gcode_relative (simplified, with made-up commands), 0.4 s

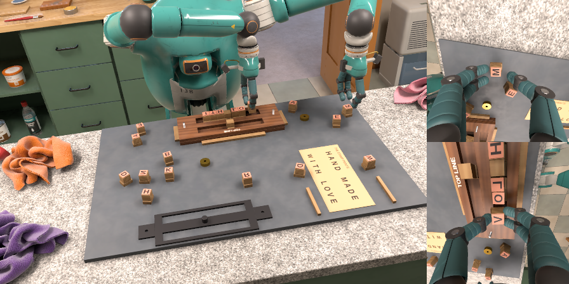R 361 141 933, 13 -1 -99, -99 0 -13, 17, tips 0 -18 145, 12 17 146, -12 17 146. L 422 428 929, 1 0 -100, 99 11 1, 31, tips 0 25 145, 12 -23 146, -12 -23 146. Base. Camera 1439 -65 1605, -80 6 -60, 14 99 -9

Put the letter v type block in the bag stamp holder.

T1 G91 G1 X-1.3 Y-3.4 Z-6.3 A-0.6 B-0.5 C1.6 S2.6
T2 G91 G1 X-3.2 Y-3.1 Z-5.2 A0.3 B0.3 C0.7 S30.9
